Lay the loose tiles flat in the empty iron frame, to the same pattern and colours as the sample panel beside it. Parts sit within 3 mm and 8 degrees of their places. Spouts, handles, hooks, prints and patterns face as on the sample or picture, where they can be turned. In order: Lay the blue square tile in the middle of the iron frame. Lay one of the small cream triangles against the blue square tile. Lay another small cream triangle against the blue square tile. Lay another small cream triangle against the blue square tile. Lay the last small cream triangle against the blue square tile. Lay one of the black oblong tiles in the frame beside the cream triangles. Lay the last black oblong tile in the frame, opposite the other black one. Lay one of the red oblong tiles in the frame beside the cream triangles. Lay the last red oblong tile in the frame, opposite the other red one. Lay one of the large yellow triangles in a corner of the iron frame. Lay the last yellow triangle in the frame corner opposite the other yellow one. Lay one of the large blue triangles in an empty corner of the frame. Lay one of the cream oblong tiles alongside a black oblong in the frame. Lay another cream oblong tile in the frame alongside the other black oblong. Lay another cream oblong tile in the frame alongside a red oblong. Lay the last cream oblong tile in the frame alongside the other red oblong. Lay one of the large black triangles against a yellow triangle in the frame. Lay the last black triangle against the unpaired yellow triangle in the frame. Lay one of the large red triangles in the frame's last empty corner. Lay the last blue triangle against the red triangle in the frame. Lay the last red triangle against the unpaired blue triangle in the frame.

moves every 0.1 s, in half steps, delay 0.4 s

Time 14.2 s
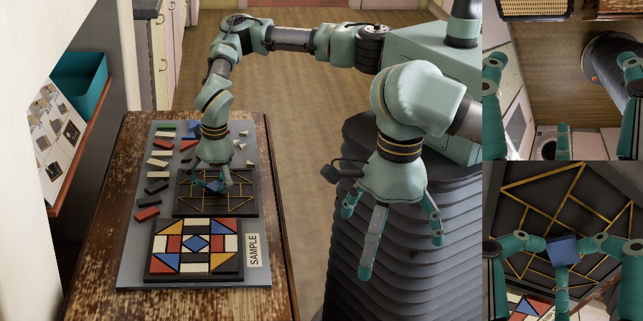C532 R485713552500600500600500502042t500469633i524513632m475513632e501636618 L552645416500600500449500586142t500582647i571459647m429459647e617605397

R502498499
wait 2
R503498500t500502499i499498499m501499499
Rt500499500i499500500m501500500
Rt500498502i501501500m499501500
Rt500497503i503502500m497502500
Rt500497504i507504504m494504504
Rt500499501
Ri504503504
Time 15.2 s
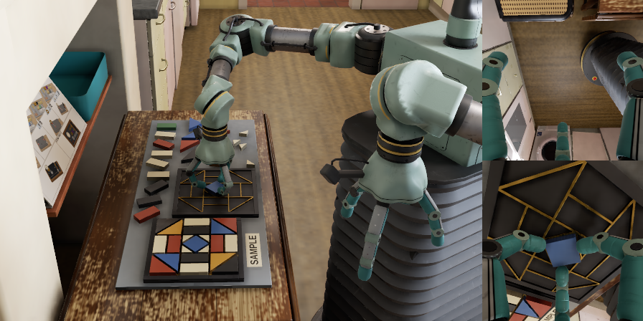C532 R485713551500600500600500502042t500468633i524513632m476513632e501636618 L552645416500600500449500586142t500582647i571459647m429459647e617605397

Rm498501502
hold
hold
Rt500499500
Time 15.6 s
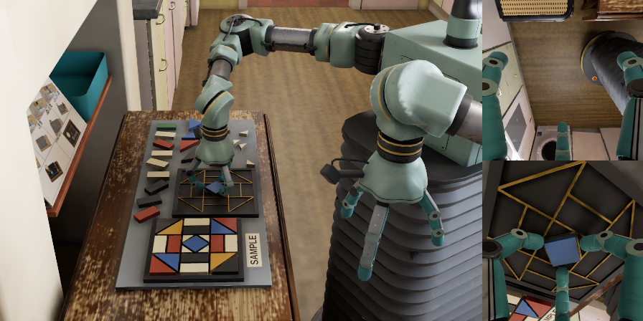C532 R485713552500600500600500502053t500465636i530517636m470517636e501636618 L552645416500600500449500586142t500582647i571459647m429459647e617605397

Rt500499501
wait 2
R503492500
R503488500
R501484502
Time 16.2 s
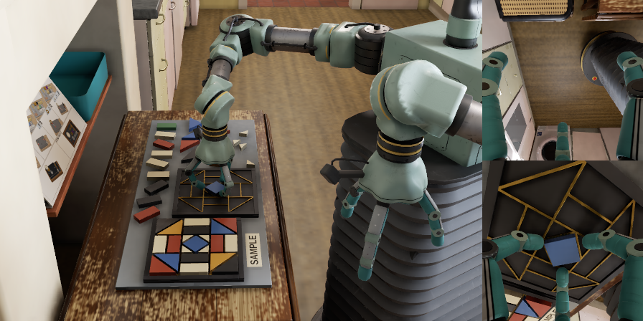C532 R485713552500600500600500502055t500465637i531518637m469518637e501636618 L552645416500600500449500586142t500582647i571459647m429459647e617605397

R501484502
R500486500
R502490499
hold
hold
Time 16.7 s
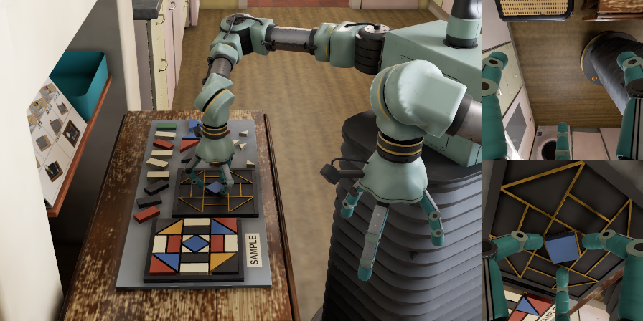C532 R485712552500600500600500502055t500465637i531518637m469518637e501635618 L552645416500600500449500586142t500582647i571459647m429459647e617605397

hold
R504492502t500508496i493496496m507496496
R507486507t500512496i490494496m510494496
R515486521500506500500i490494496m510495496
R528492539500512500500i492495498m508496498
R547498565500522500500m505497499
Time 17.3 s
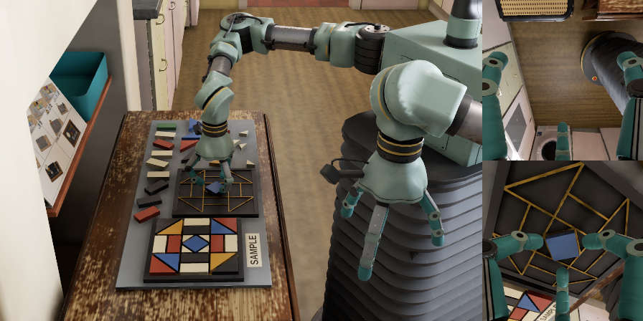C532 R485711551500600500600500502055t500465637i531518637m469518637e501635618 L552645416500600500449500586142t500582647i571459647m429459647e617605397

R562500586500528500500t500501500i496497500m505497500
R570500602500534500500t500507500i496498500m504497500
R573502605500536500500t500505500i496498500m504498500
R569508596500534500500t500504500
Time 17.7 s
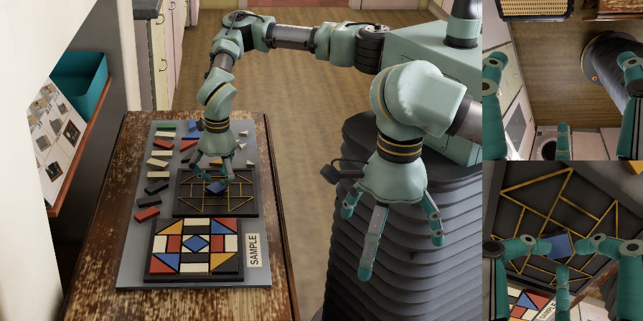C532 R487709554500600500600500499032t500476633i521512633m479512633e503634622 L552645416500600500449500586142t500582647i571459647m429459647e617605397

R559512583500528500500t500500499m502499499
R542512559500520500500t500502498i496498498m504497498
R527510537502512499500t500500499i499500500m501499500
Rt500502499i497498498m503498498
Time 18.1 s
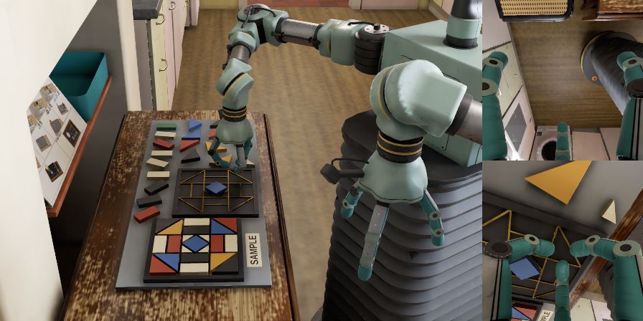C532 R500710573500600500597500477020t500482633i515509632m485509633e518634642 L552645416500600500449500586142t500582647i571459647m429459647e617605397

R506502505t500501501i501501501m499501501
R503498500500500500500t500501500i499499499m501500499
Rt500501501i502501501m498501501
hold
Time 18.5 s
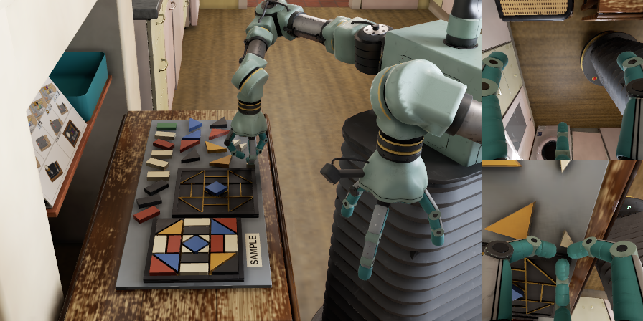C532 R507712584500600500594500466015t500482631i513508632m487507632e526634649 L552645416500600500449500586142t500582647i571459647m429459647e617605397

R502498499t500500501
R500506500m499501501
R500512500
R501516502
R503512500
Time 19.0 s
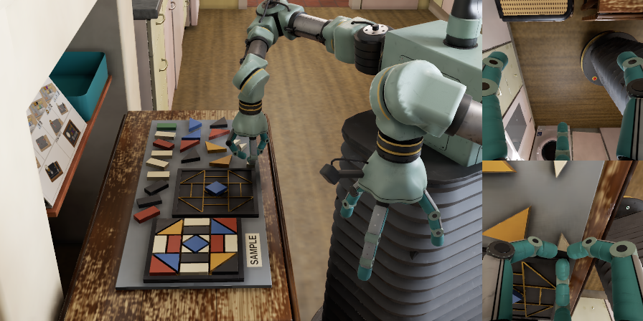C532 R507712584500600500594500465015t500484632i513508632m487507632e526634649 L552645416500600500449500586142t500582647i571459647m429459647e617605397

R503508500500502500500
R503504500
hold
hold
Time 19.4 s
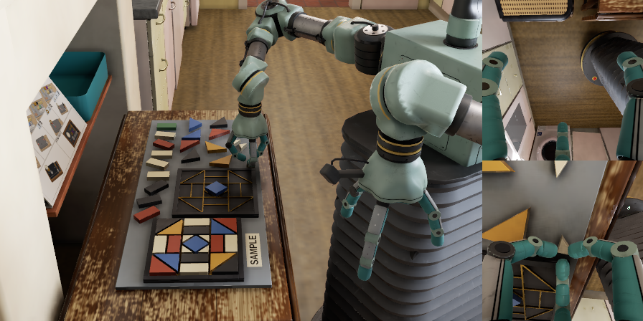C532 R507715584500600500594500465016t500484633i514508632m486508632e526634648 L552645416500600500449500586142t500582647i571459647m429459647e617605397

hold
Rt500504500i497498501m503498500
Rt500505500i496498501m504497500
Rt500505500i496498500
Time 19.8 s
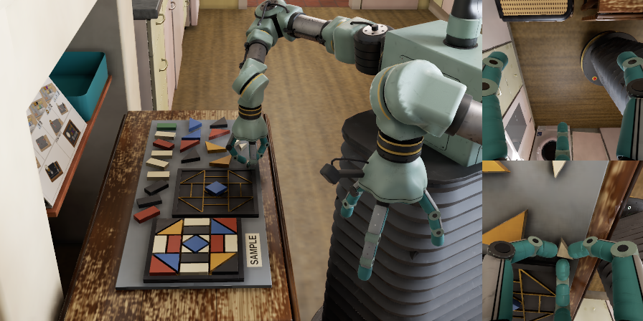C532 R507716584500600500594500465016t500484633i514508632m486508633e526634648 L552645416500600500449500586142t500582647i571459647m429459647e617605397

Rt500505500i495497500m504498500
Rt500501498i498498498m502499498
Rt500503497i495497496m505497496
hold
Rm505498496
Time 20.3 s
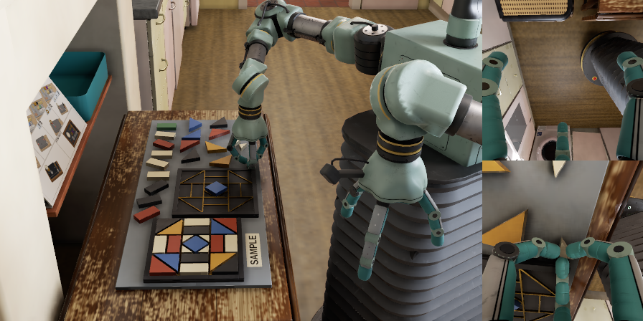C532 R507716584500600500594500465010t500488634i511507633m488506633e526634648 L552645416500600500449500586142t500582647i571459647m429459647e617605397

hold
hold
R502494499
R502488499
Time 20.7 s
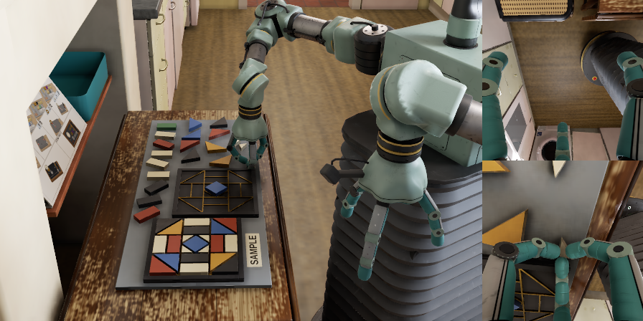C532 R507716584500600500594500465010t500488633i511507633m488506633e526634648 L552645416500600500449500586142t500582647i571459647m429459647e617605397

R500478497
R498472494
R489468481500498500500
R474466464500496500500
R457466440500494500500e441496451
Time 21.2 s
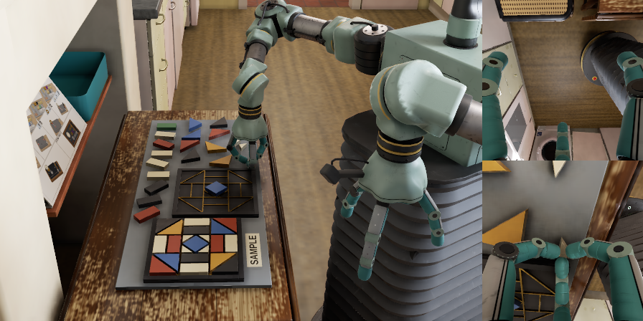C532 R507715584500600500594500465010t500488633i511507633m488506633e526634648 L552645416500600500449500586142t500582647i571459647m429459647e617605397

R444468422500494500500e424494429
R437474408500492500500
R433486403500492500500
R432496401498492501500
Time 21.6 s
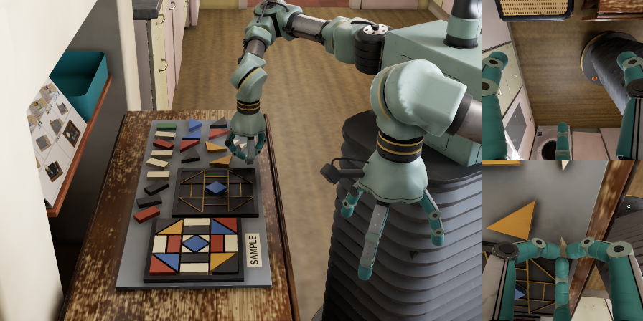C532 R504710580500600500594500466010t500488633i511507633m488506633e521634644 L552645416500600500449500586142t500582647i571459647m429459647e617605397

R433504403500492503500m506500497
R439510411500492503500
R448512424
R464512447500496500500
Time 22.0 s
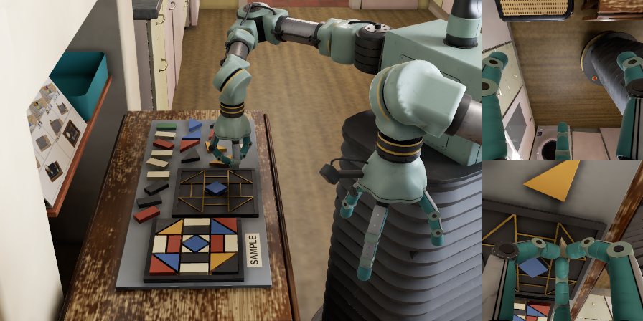C532 R493706564501600500596499470010t500488633i511507633m488506633e507634629 L552645416500600500449500586142t500582647i571459647m429459647e617604397

R480508468
R492504486
R498500497
R501498502498498501500
